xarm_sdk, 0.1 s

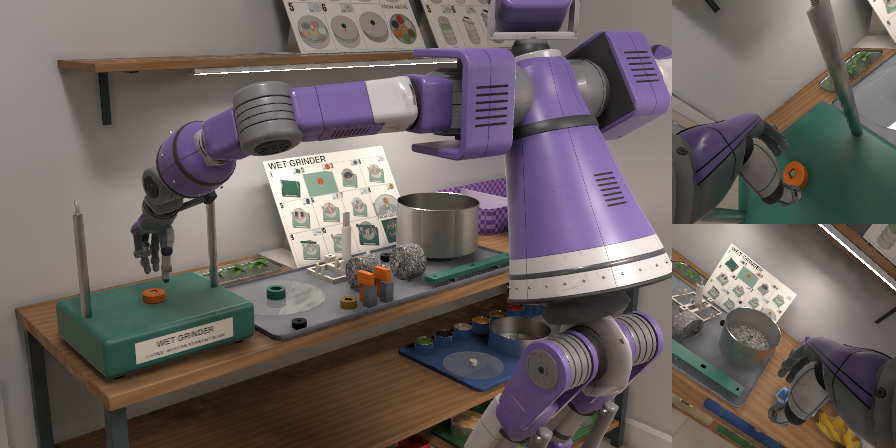R 380 -421 293, 0 0 -100, 99 14 0, 42, tips 15 18 124, 24 75 126, 6 75 125, -10 40 66. L 459 569 149, 0 2 -100, -100 -5 0, 55, tips 15 -11 125, 24 -82 126, 6 -81 125, -10 -41 61. Base. Camera -909 1011 610, 82 -51 -26, -53 -85 0
right.set_servo_cartesian([380.4, -420.8, 293.0, 179.9, 0.1, 98.2])
right.set_gripper_position(375)
right.move_thumb(15.2, 17.6, 124.5)
right.move_index(23.8, 75.0, 125.6)
right.move_middle(6.4, 74.9, 125.4)
right.move_ring(-9.9, 40.4, 66.0)
left.set_servo_cartesian([459.3, 569.1, 148.9, 180.0, 1.2, -87.1])
left.set_gripper_position(487)
left.move_thumb(15.2, -11.4, 124.6)
left.move_index(24.0, -81.8, 125.8)
left.move_middle(6.0, -80.9, 125.3)
left.move_ring(-10.1, -40.8, 61.5)
base.move(0.0, 0.0, 0.0)

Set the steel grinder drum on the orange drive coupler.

right.set_servo_cartesian([380.2, -420.8, 292.9, 179.8, 0.1, 98.1])
right.set_gripper_position(334)
right.move_thumb(15.2, 20.3, 124.5)
right.move_index(23.8, 71.4, 125.6)
right.move_middle(6.6, 71.7, 125.4)
right.move_ring(-10.4, 40.0, 66.2)
left.set_servo_cartesian([433.7, 532.5, 179.7, 179.8, 1.0, -84.4])
left.set_gripper_position(489)
left.move_thumb(15.3, -11.9, 124.6)
left.move_index(24.0, -82.5, 125.8)
left.move_middle(6.0, -81.4, 125.3)
left.move_ring(-10.1, -40.4, 65.0)
